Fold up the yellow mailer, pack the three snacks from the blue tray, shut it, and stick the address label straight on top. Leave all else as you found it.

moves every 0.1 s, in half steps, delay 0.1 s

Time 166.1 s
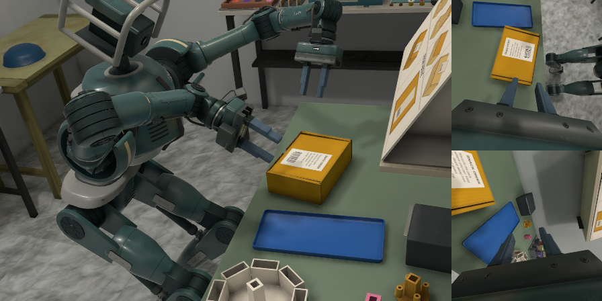C533 R511655482577542452536409478050e433605449 L539659549470583453416500554036e519638636

hold
hold
hold
hold
hold
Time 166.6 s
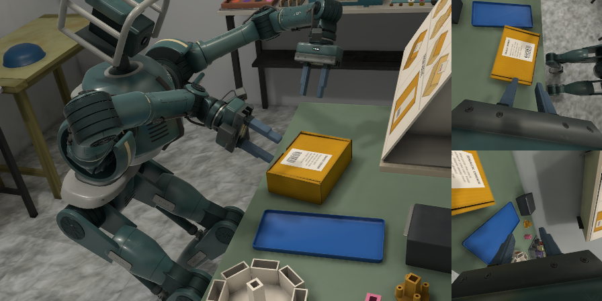C533 R511655482577542452536409478050e433605449 L539659549470583453416500554036e519638636

done
